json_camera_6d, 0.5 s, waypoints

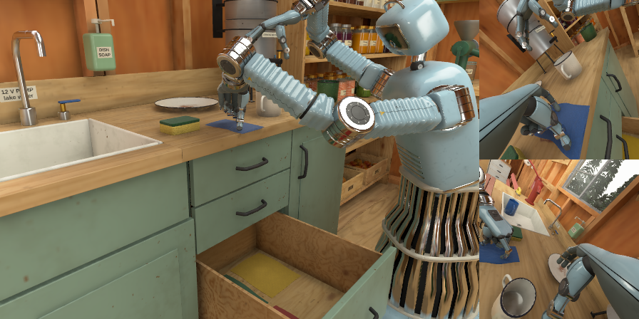R 88 -345 1137, 0 95 32, -100 1 -3, 108, tips 16 23 126, 25 155 127, 7 155 127, -11 156 122, -28 156 103. L -1 -108 983, -1 94 33, 6 33 -94, 38, tips 15 -46 128, 16 -133 127, 7 -69 82, -10 -63 71, -21 -60 63. Camera 1113, 0 -95 -32
{"right": {"position": [0.088, -0.345, 1.137], "rotation": [0.027, 0.323, -0.946, -1.000, 0.008, -0.025], "gripper": 0.108, "thumb": [0.016, 0.023, 0.126], "index": [0.025, 0.155, 0.127], "middle": [0.007, 0.155, 0.127], "ring": [-0.011, 0.156, 0.122], "little": [-0.028, 0.156, 0.103]}, "left": {"position": [-0.001, -0.108, 0.983], "rotation": [0.998, -0.010, 0.056, 0.057, 0.327, -0.943], "gripper": 0.038, "thumb": [0.015, -0.046, 0.128], "index": [0.016, -0.133, 0.127], "middle": [0.007, -0.069, 0.082], "ring": [-0.010, -0.063, 0.071], "little": [-0.021, -0.060, 0.063]}}

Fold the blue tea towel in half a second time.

{"right": {"position": [0.088, -0.345, 1.136], "rotation": [0.027, 0.323, -0.946, -1.000, 0.008, -0.025], "gripper": 0.108, "thumb": [0.016, 0.023, 0.126], "index": [0.025, 0.155, 0.127], "middle": [0.007, 0.155, 0.127], "ring": [-0.011, 0.156, 0.122], "little": [-0.028, 0.156, 0.103]}, "left": {"position": [0.007, -0.099, 0.973], "rotation": [1.000, 0.012, -0.010, -0.013, 0.328, -0.945], "gripper": 0.039, "thumb": [0.016, -0.044, 0.128], "index": [0.017, -0.130, 0.128], "middle": [0.007, -0.069, 0.082], "ring": [-0.009, -0.063, 0.071], "little": [-0.020, -0.060, 0.063]}}
